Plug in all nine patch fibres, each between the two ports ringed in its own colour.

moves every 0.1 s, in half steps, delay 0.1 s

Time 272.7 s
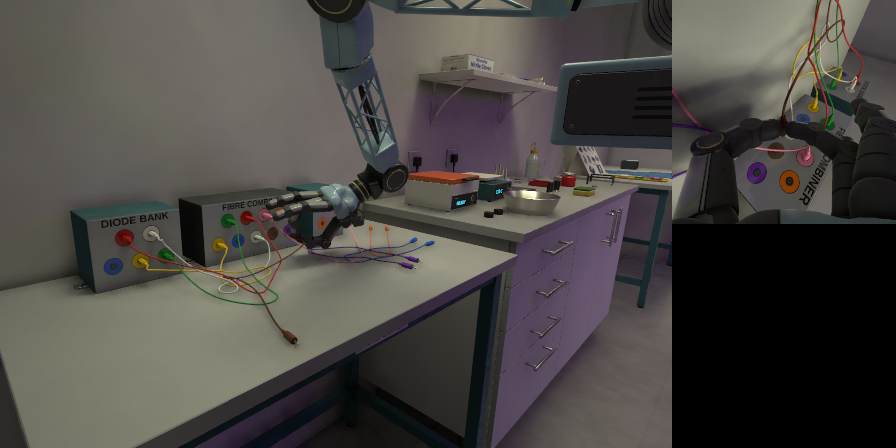C513 R479565491420556479456420459003t500485659i530595676m500512661r470595676e505438437

R489510512501500502500t500517488i500495502m500475483r500494502
Rt500513491i500495502m500480487r500495502
Rt500512492i500499501m500482489r500499501
Ri500502499r500502500
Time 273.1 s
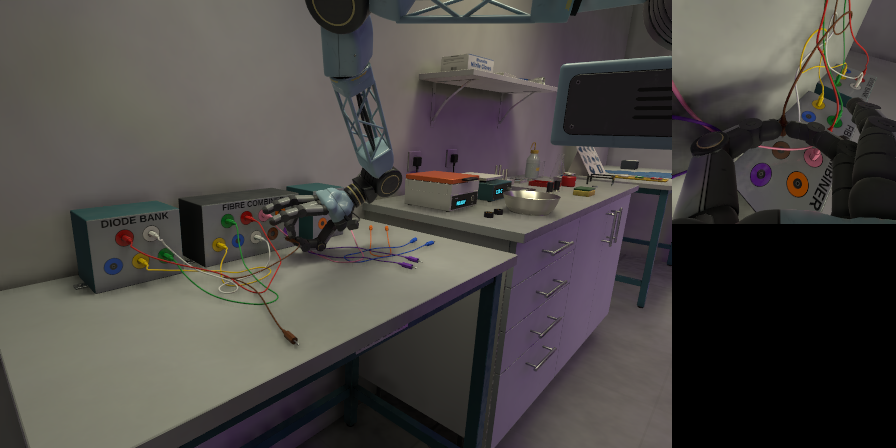C513 R476567494419555478457420459004t500485659i530590678m500512661r470590678e506441439

hold
Ri500512494r500513494
Ri500521489r500521489
Ri500521488r500520488
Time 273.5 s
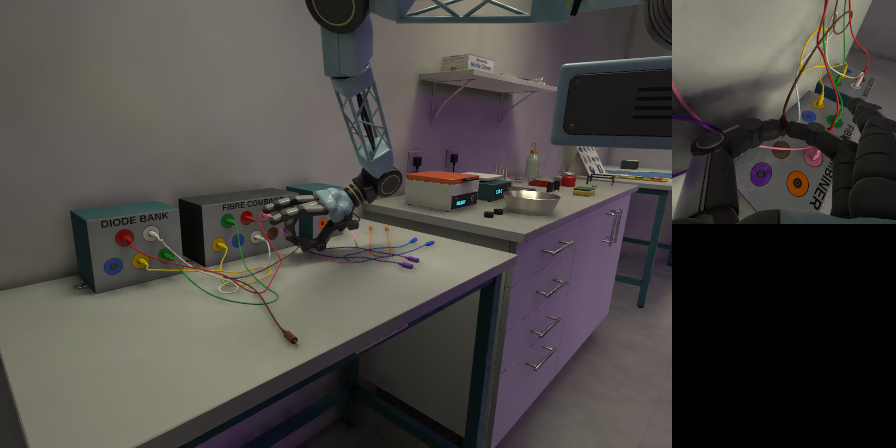C513 R476567494419555478457420459004t500485659i530593676m500512661r470594677e506441439

Ri500520487r500520487
Ri500516488r500516487
Ri500512491r500513489
Ri500508494
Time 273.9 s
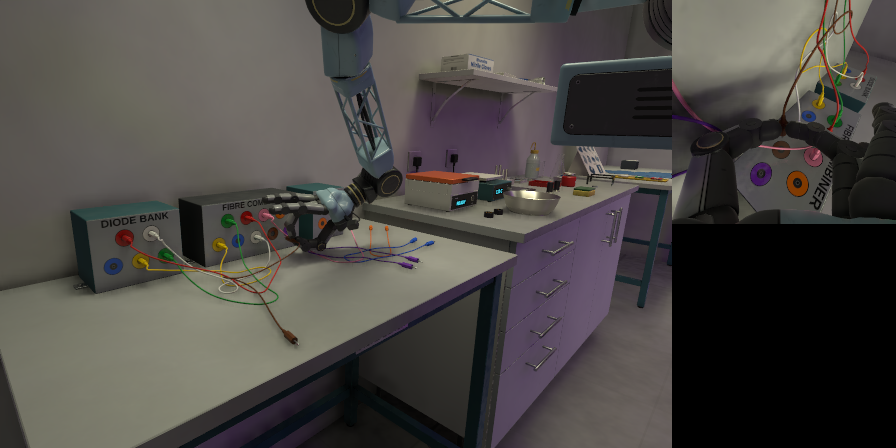C513 R476567494419555478457420459004t500485659i530619662m500512661r470619662e506441439

hold
hold
hold
R492500509496496501500
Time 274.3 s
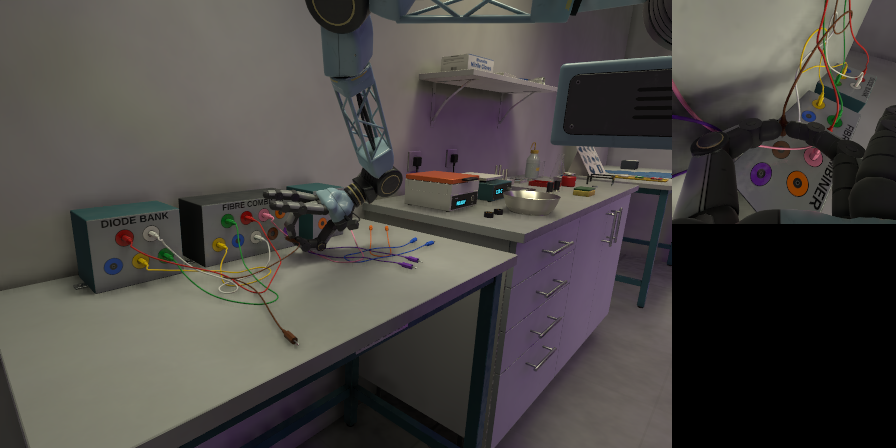C513 R476567494419555478457420459004t500485659i530625657m500512661r470626655e506441439

R485500519490494504500
R478500527488492505500
R477500528490494506500
R479500524
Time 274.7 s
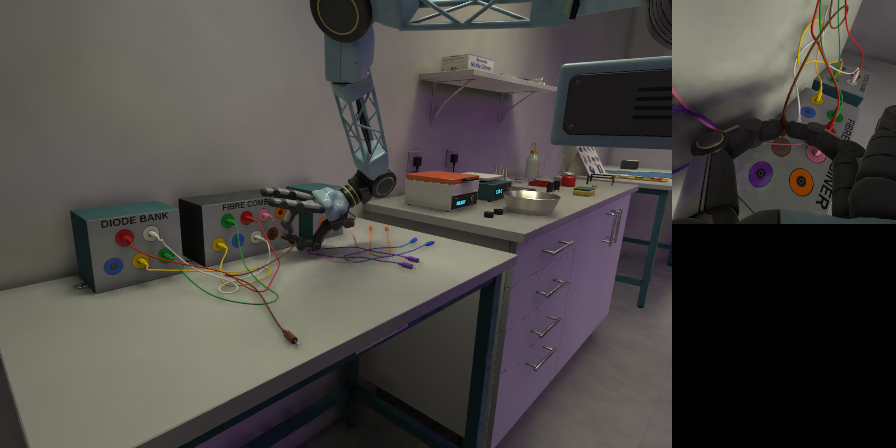C513 R473567498419551472460416462004t500485659i530625657m500512661r470626655e508443444

R482500521
R486500515500500500500
R488500511
R489500509e499506498
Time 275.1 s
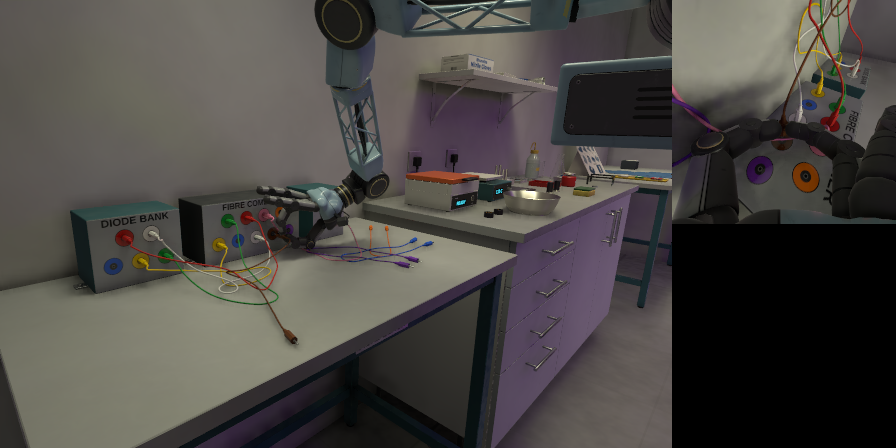C513 R469567502419550470462415463004t500485659i530625657m500512661r470626655e510446448

R492500509e499506498
R495500507e499506498
hold
hold
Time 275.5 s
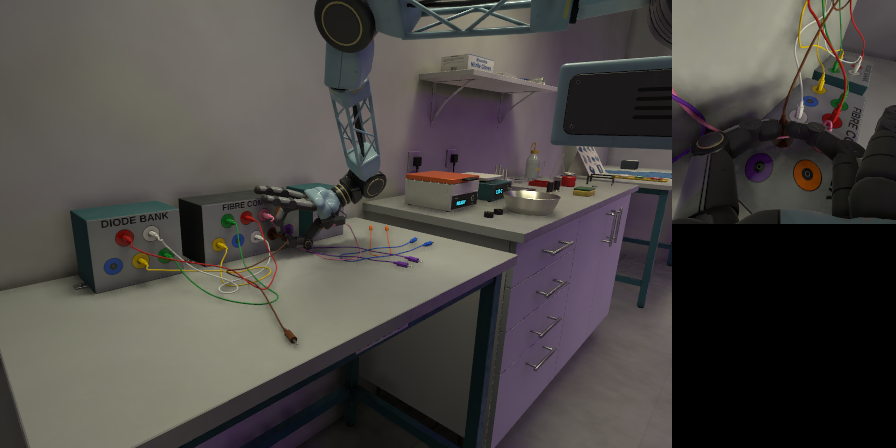C513 R468567504419550470462415463004t500485659i530625657m500512661r470626655e510447448

hold
R500500500502498499500t500504497i500499500m500495497r500499502
R500498500502498496500t500509495i500497503m500487493r500497503
Rt500514491i500493506m500480487r500493506
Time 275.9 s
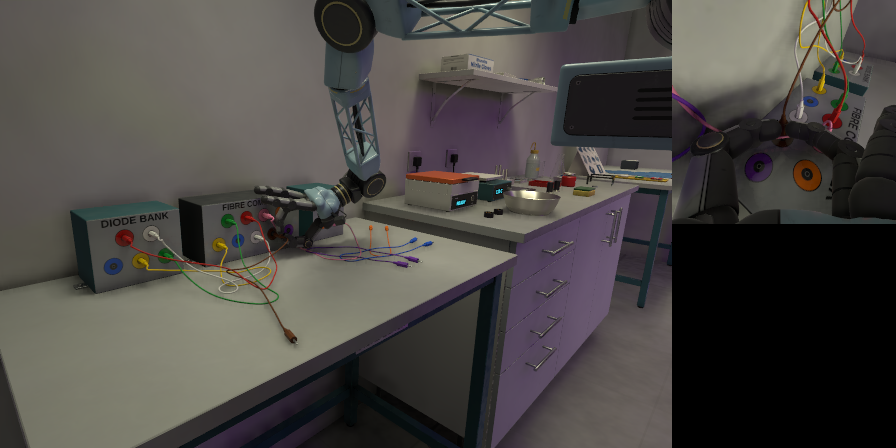C513 R468567504419551470461416463004t500485659i530623658m500512661r470626655e509447448

Rt500513492i500492506m500481488r500493506
R498500501t500514492i500491507m500479487r500492506
R495500504i500493505m500480487r500492506
R492500507i500497502r500492506
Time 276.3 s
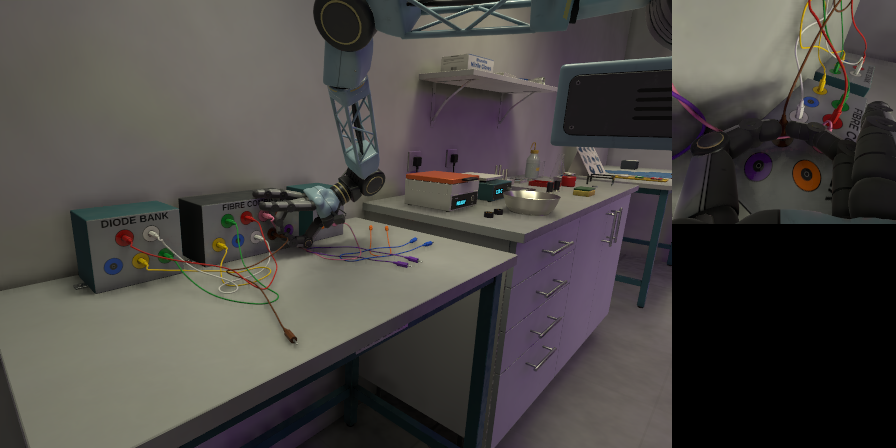C513 R468567504420552470460416462004t500485659i530610669m500512661r470618662e509447447

R491500508t500516490m500476484r500492505
R491500508t500518488i500501499m500473481r500492505
Rt500520486m500470478r500492505
Rt500522485m500468475
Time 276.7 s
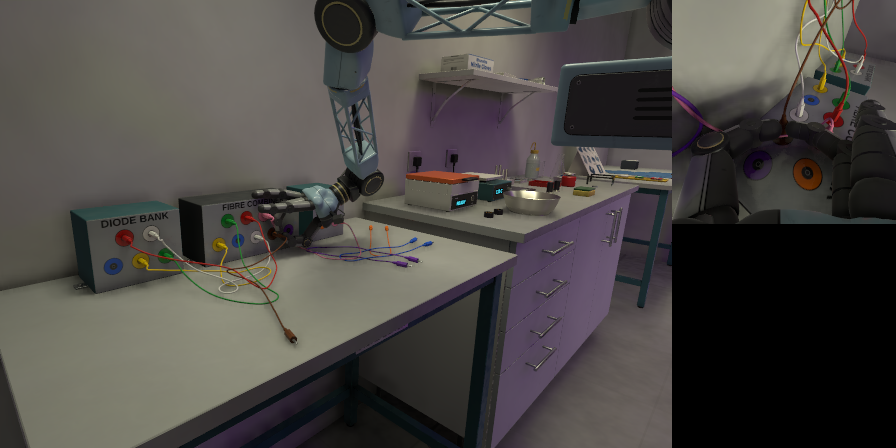C513 R467567505420551470461416462004t500485659i530605672m500512661r470616663e510447448

Rt500524483m500465472
Ri500508495m500465471r500507495
Rr500513489
Rr500513488
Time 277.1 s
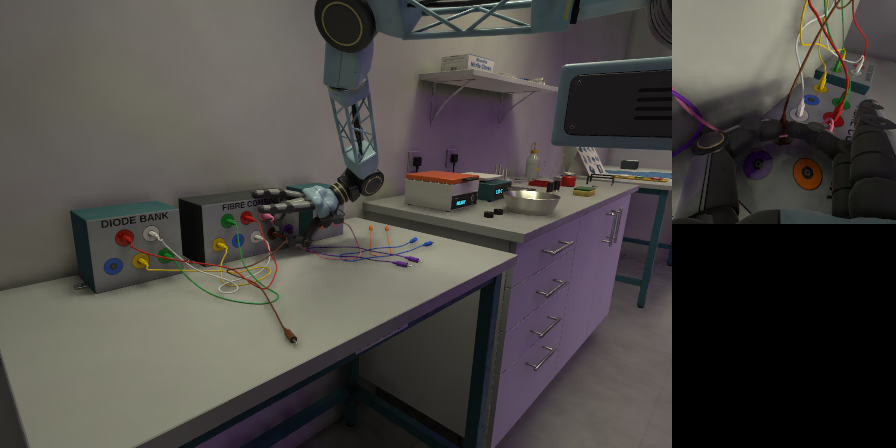C513 R467567505420551470460416462003t500485659i530606672m500512662r470619662e510447448

Ri500508494r500509492
Ri500508494r500502498
Ri500508494r500499501
Ri500508494r500496503
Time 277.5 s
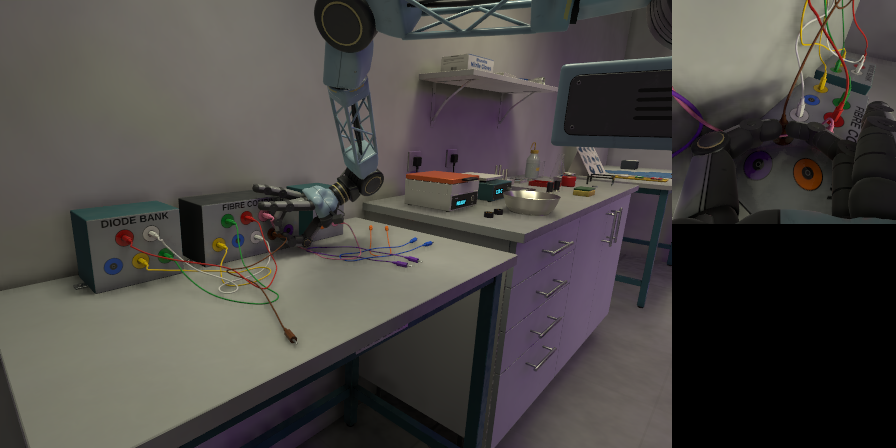C513 R467567505420552470460416462003t500485659i530613667m500512662r470629652e509447447

Ri500508493
hold
hold
R496500501t500500498i500505496m500501498r500499502
R497502500501502502500t500495498i500503497m500505498r500499502
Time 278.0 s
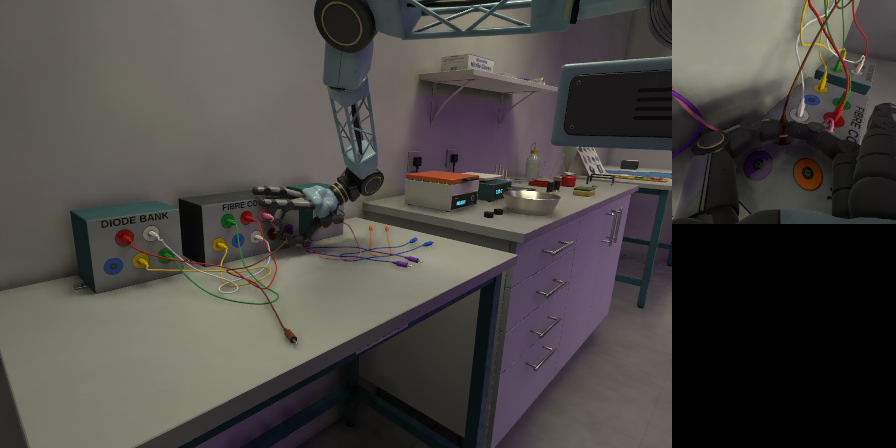C513 R467567505420552470460416462003t500485660i530618663m500512662r470625656e509447447

R499502498501504502500i500505496m500506498r500499501
R502500499501504502500t500494498i500505496m500507498
Ri500505496
R503500497501502502500i500504496m500504500
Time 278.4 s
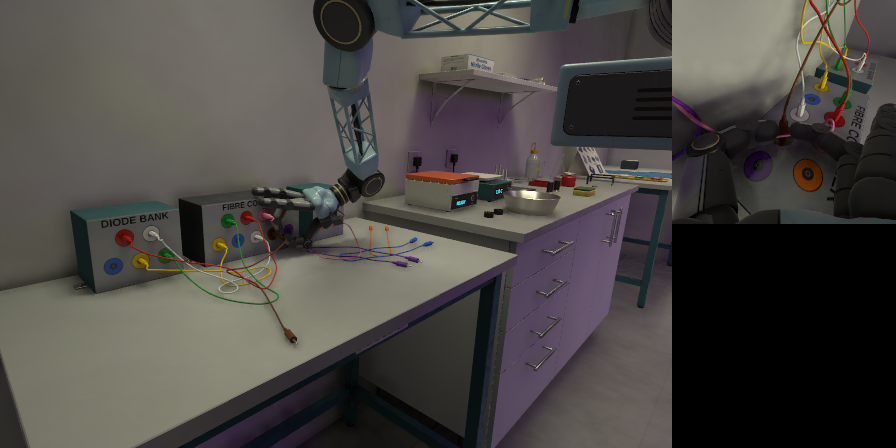C513 R467567505419551472460416463013t500481657i530622660m500517659r470624657e509446447

R511502488500500500500t500500501
R520500477t500506499i500499500m500494498r500498502
R523500472501502502500t500511496i500498502m500484493r500496504
R519502473503508503500t500516492i500496503m500476487r500494505
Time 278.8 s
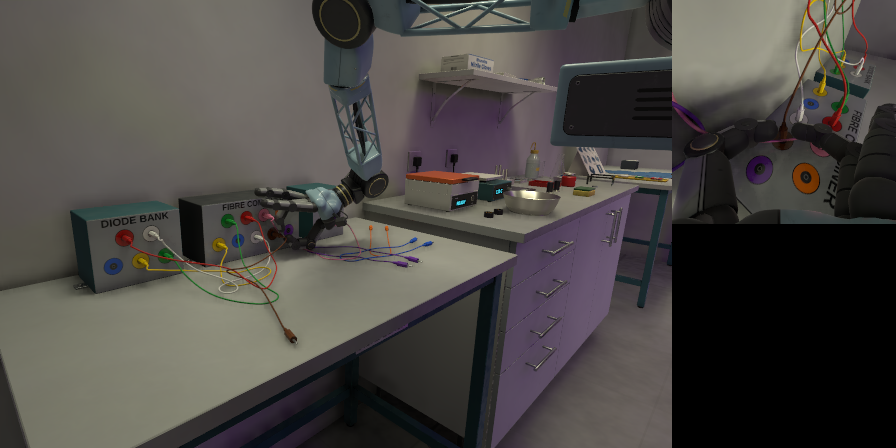C513 R469567502419551473460416462012t500482656i530619662m500517658r470624657e509446446

R511502482t500497502i500506495m500503503r500502499
Ri500506495
Rt500493504i500507494
Rm500505503
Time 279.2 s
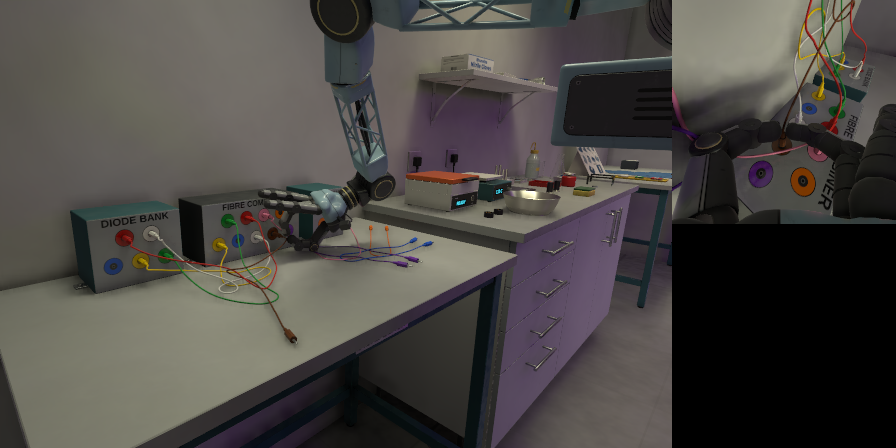C513 R471568499417550476460416463007t500483657i530623659m500514658r470625657e508444444

hold
Rt500503501m500499501
Rt500506500m500495500
Rt500506500
Rt500505500m500495500
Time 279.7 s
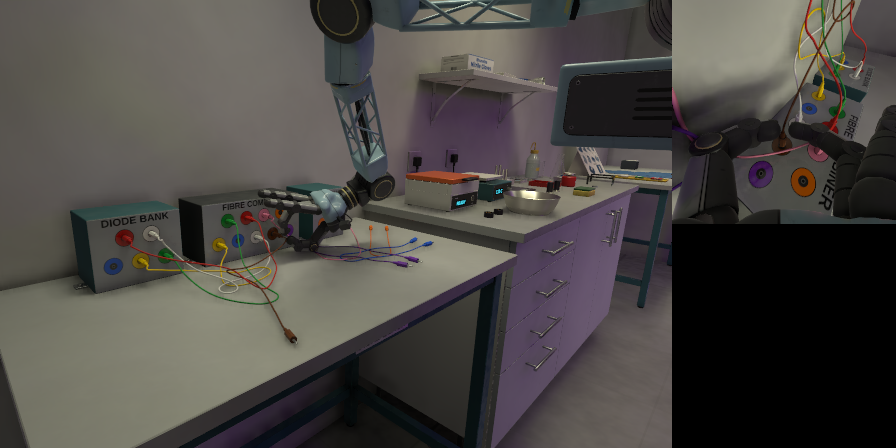C513 R471568499417550476460416463009t500483658i530625657m500516660r470624657e508444444

Rt500504500m500495500
Rt500503500m500495500
R498500501t500499500m500499500
R495500504t500505496i500498502m500490494r500498501
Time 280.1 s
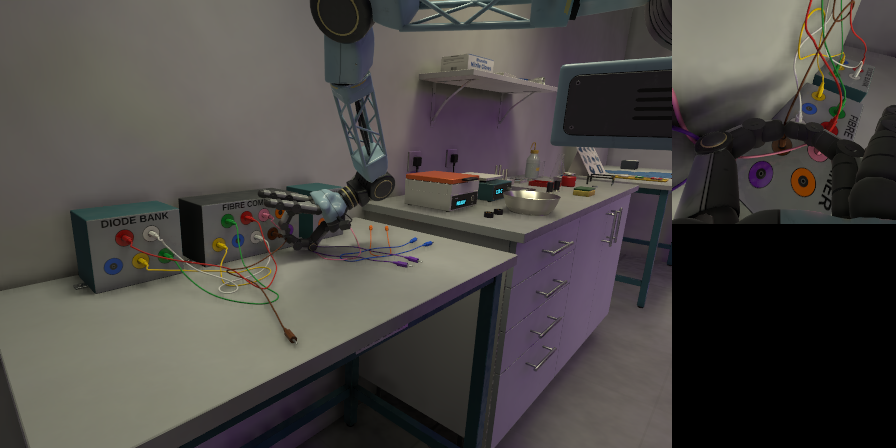C513 R471568499417550476460416463000t500489658i530625657m500509660r470624657e508444444

R492500507t500513491i500495504m500478485r500496504
R488498511t500521485i500492507m500469475r500492506
R485498516i500492507r500492506
R482496519i500492506r500492506
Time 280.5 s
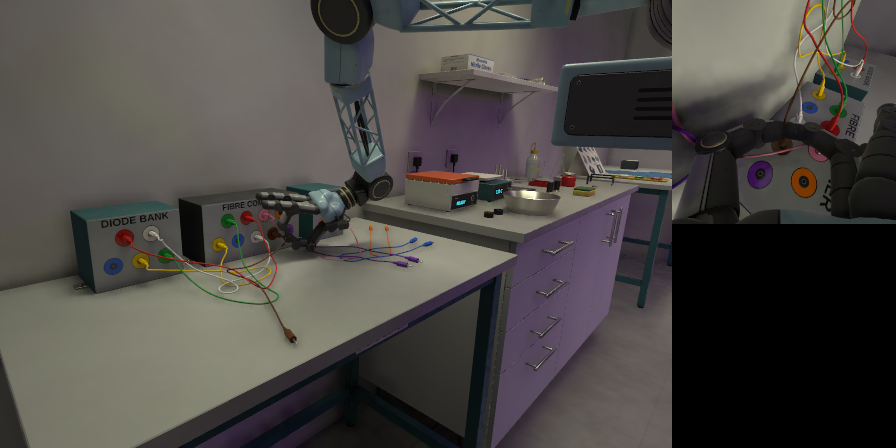C513 R470568500417551475460416463000t500490657i530619662m500508659r470617663e508444445

R479498518i500492506m500469476r500492505
R483498515i500492505r500492505
Ri500492505r500492505
Rr500492505
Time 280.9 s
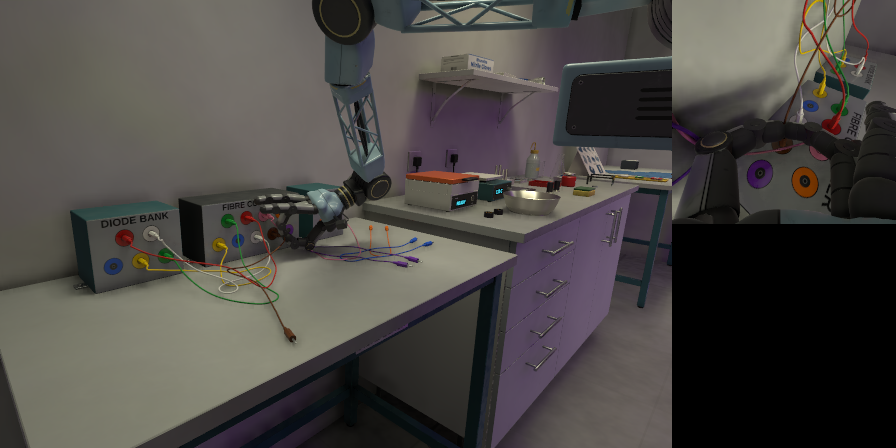C513 R469568500417551475460416463000t500490656i530609669m500508659r470608670e508445445

Ri500493504r500492505
R486496512t500519487m500470477r500494503
R494498505t500511492i500503498m500480485r500504497
R500500500500498500500t500496499i500515490m500500496r500515491
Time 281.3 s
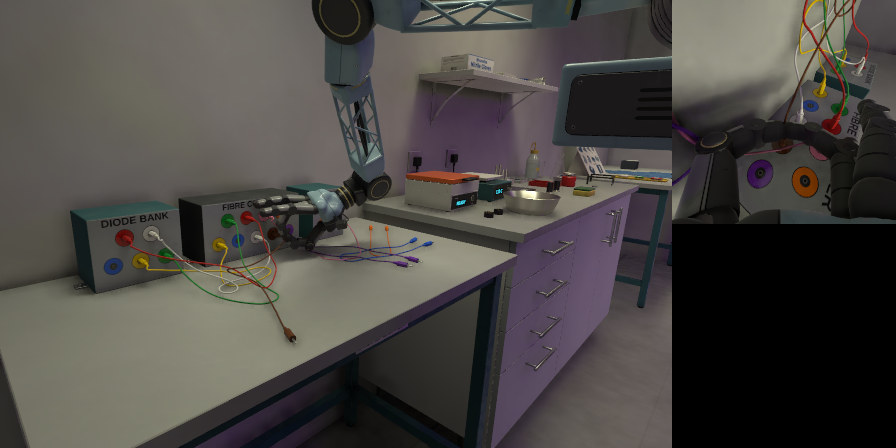C513 R469568500417551476460416463000t500490656i530602673m500508659r470599675e508444445

R504498502t500486503i500520486m500513501r500519488e497506497
R510494505t500485503m500515502r500516489e499502498
R519488507t500487502i500510492m500515503r500508493
R529482506t500494500m500507501r500505496
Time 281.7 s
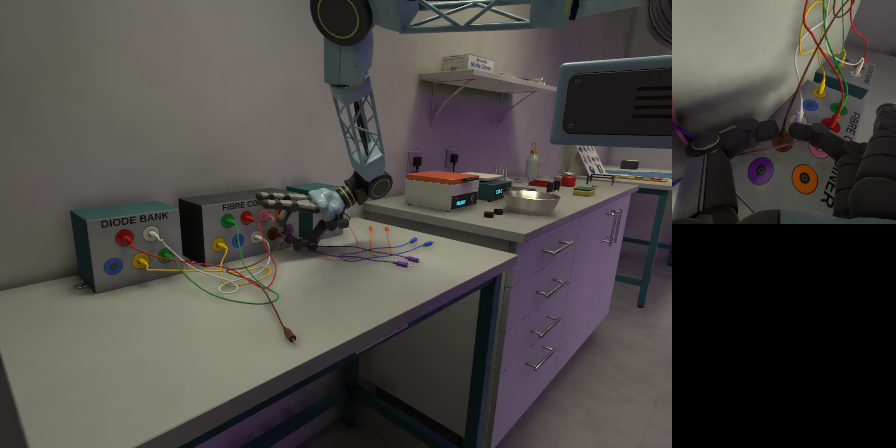C513 R471567501417551475460416463016t500479658i530621660m500519659r470618663e508445445

R537474494m500502500r500505496
R539470474m500499500
R532468448502494499500t500501500r500505495
R523466429505484496500t500501500
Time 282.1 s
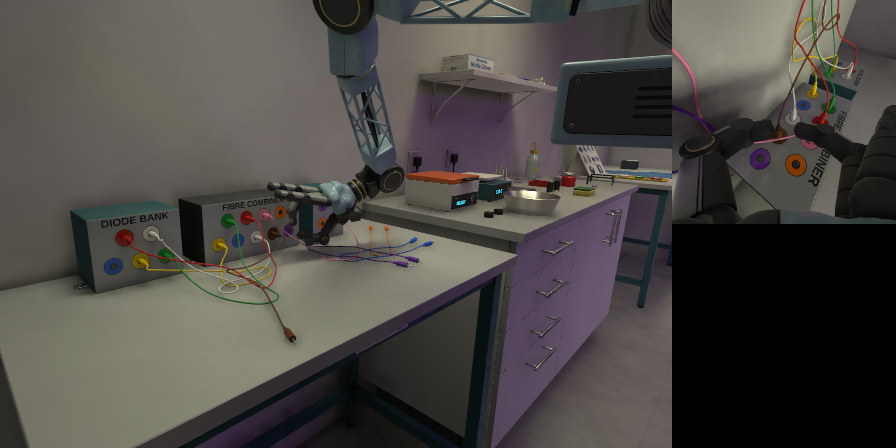C513 R477563499417551475460416463024t500475658i530625657m500523660r470622660e509440445

R514468413506468492500e473472436
R510472406511456491500r500501499
R507480406515446490500
R504482411516442491500
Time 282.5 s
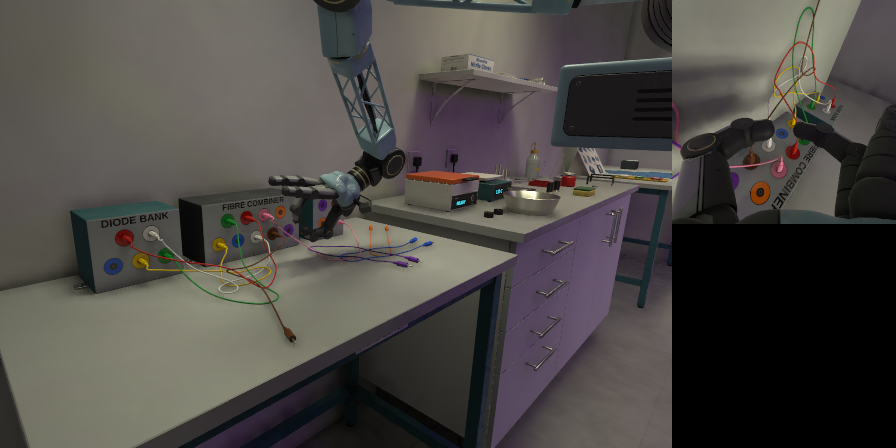C513 R482556482426556463464420451022t500476658i530625657m500522660r470624657e504434433

R503486415517440493500
R501490419519438494500e472504413
R500494418520436496500
R500498418520436498500
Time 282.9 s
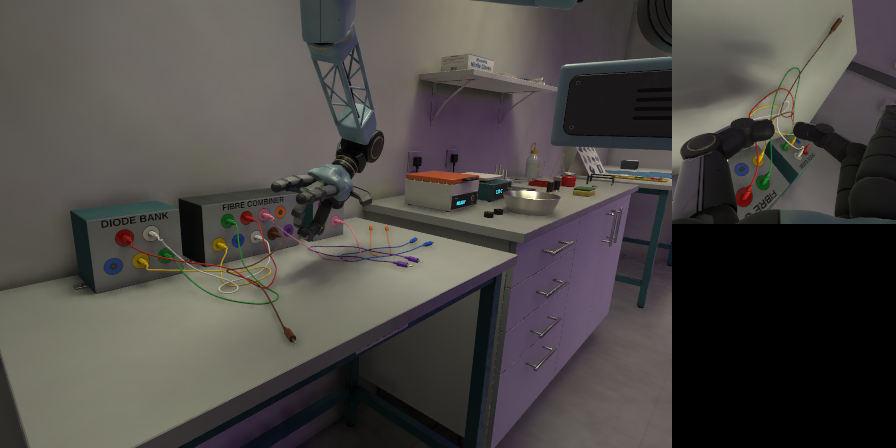C513 R483553462452567444489432428022t500476658i530625657m500522660r470625657e498432417

R500500418521438500500
R500502418520438501500
R498504416520438504500e488506396
R498506419518438508500e493506395
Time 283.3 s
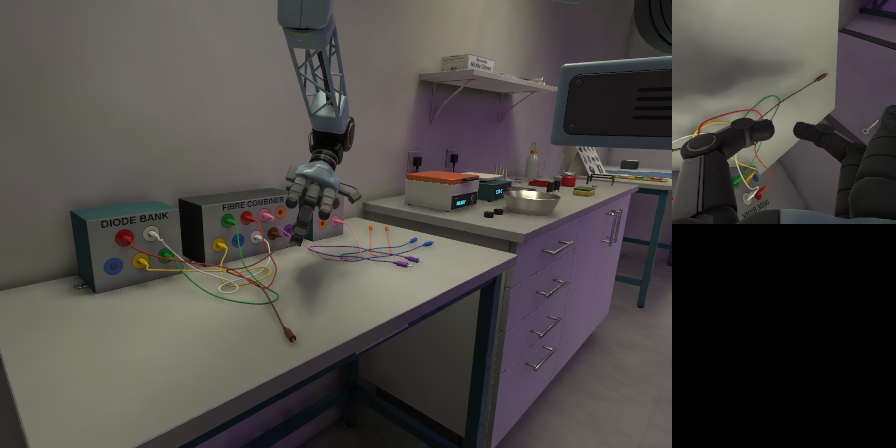C513 R484553445478576438524443421022t500476658i530625657m500522660r470625657e494432397

R499508421518438511500e498504395
R501512422518436511500e502506397
R499514423515436514500e507504398
R498516428513436515500e510504403
